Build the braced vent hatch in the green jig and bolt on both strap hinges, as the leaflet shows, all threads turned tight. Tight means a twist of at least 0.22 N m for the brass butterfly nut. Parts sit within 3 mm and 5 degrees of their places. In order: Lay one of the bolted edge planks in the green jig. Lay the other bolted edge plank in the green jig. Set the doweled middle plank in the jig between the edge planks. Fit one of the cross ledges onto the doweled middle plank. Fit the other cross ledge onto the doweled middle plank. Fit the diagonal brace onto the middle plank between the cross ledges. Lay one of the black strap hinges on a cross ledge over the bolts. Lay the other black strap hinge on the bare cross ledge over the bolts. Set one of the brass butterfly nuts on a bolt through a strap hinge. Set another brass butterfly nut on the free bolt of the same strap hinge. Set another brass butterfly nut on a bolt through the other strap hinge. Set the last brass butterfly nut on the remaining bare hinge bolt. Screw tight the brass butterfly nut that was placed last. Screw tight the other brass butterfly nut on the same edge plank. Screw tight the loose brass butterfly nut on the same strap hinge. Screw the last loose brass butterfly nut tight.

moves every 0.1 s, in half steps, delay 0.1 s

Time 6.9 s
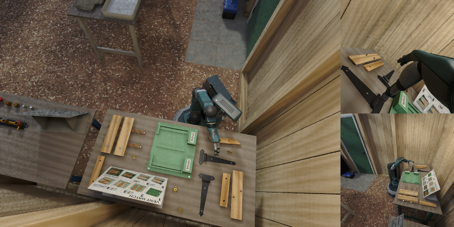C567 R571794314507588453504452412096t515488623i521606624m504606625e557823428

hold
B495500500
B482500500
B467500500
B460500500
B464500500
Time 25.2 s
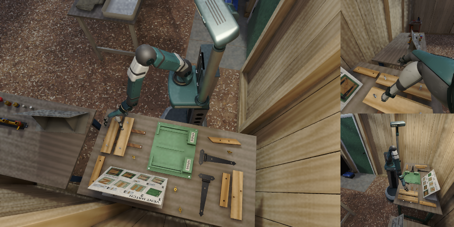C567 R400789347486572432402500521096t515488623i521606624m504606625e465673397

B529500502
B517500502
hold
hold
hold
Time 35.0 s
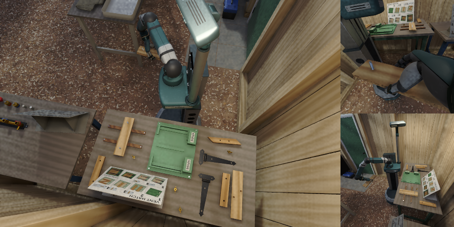C567 R474814520568571479462509408069t515503625i521584626m504591625e472713501

R533506502485500507500
R524506501490500507500
R513504499
hold
hold
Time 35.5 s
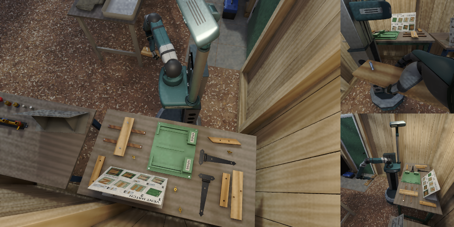C567 R480815520564572473462500408069t515503625i521584626m504591625e476716504

hold
hold
R500498500 B498500502
B494500510
B487500521
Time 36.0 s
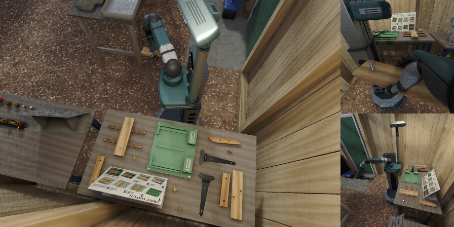C567 R480815520565572474462500407069t515503625i521584626m504591625e476716504

B479499532
B472499542
R500498500 B467499551
B462498558
B457497567
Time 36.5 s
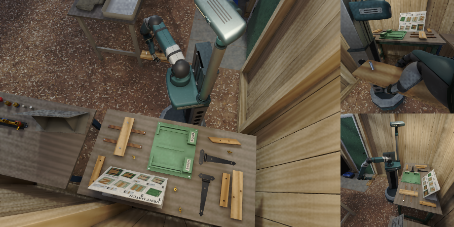C567 R480815513568572486479500402069t515503625i521584626m504591625e479716496

B453497571
B451497573
R500500500 B450496576
B450496578
B450496576
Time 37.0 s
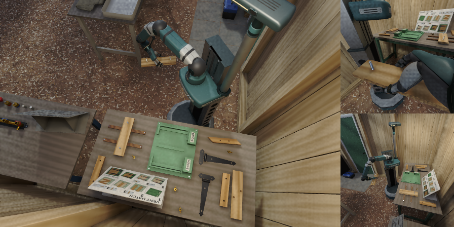C567 R483815503570572504505500400069t515503625i521584626m504591625e486716488

R502498501 B451496573
B453497570
B457497564
B462497559
B467498551
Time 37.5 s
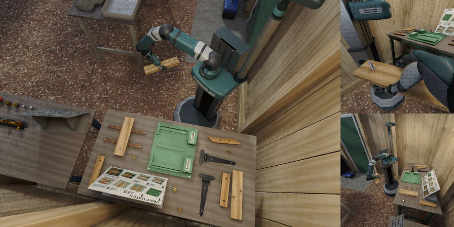C567 R489815494566572522532500405069t515503625i521584626m504591625e496716480

B473498539
R499500502 B479499531
B486499521
R499500502 B493499511
hold
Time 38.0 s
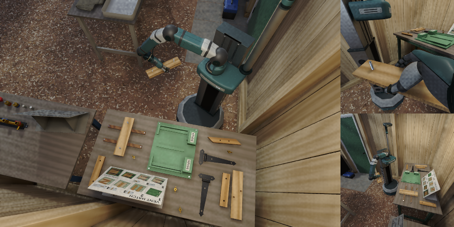C567 R493815491563572530543500410069t515503625i521584626m504591625e502716477

R500498500
hold
hold
hold
hold
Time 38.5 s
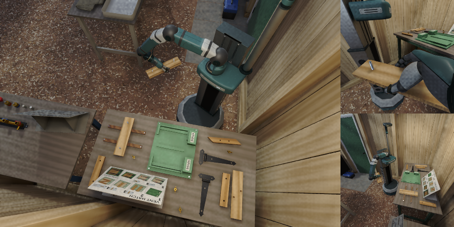C567 R492815491563572530543500410069t515503625i521584626m504591625e502716477

hold
hold
B501500501
B504500506
B510500516
B517500528
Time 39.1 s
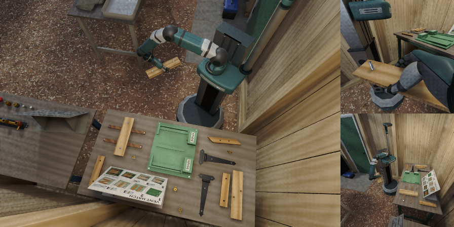C567 R492815489562572531544500410069t515503625i521584626m504591625e501716474

R498500496 B523501541
B529502553
R498498496 B535502561
B540503567
B543504574
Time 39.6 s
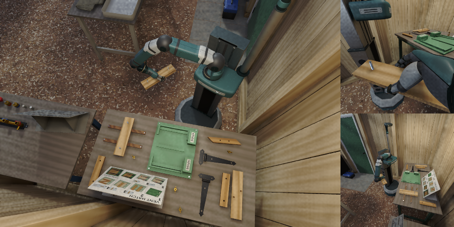C567 R478815461557572541558500419069t515503625i521584626m504591625e489716444

B546504578
R502498497 B549504578
B550505581
B550505582
B550505578
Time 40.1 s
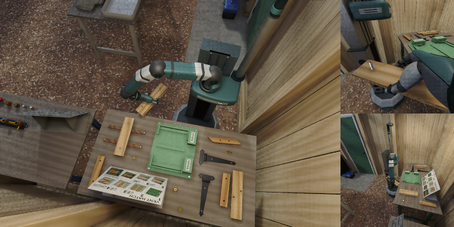C567 R468815406542572556580500440069t515503625i521584626m504591625e483716393

B548505574
B545504570
B542504563
B538503557
B532503549
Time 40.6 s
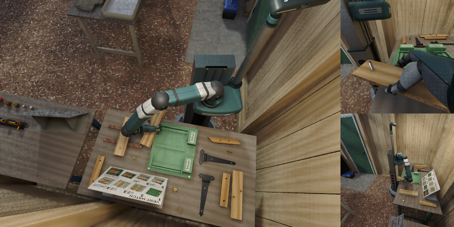C567 R473815354525572565593500464069t515503625i521584626m504591625e491716347

B526502539
R498498506 B521502530
B514502521
B507502511
hold
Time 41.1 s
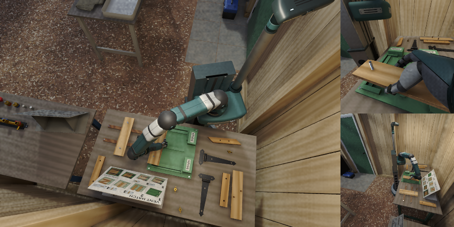C567 R480815331517572568597500475069t515503625i521584626m504591625e497716330

hold
hold
hold
hold
hold
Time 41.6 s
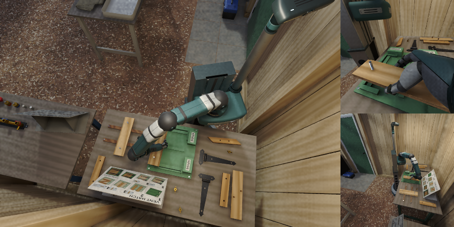C567 R480815331517572568597500475069t515503625i521584626m504591625e497716330

hold
hold
R510512500497498500500 B500500500
R518528499495494504500
R518538499
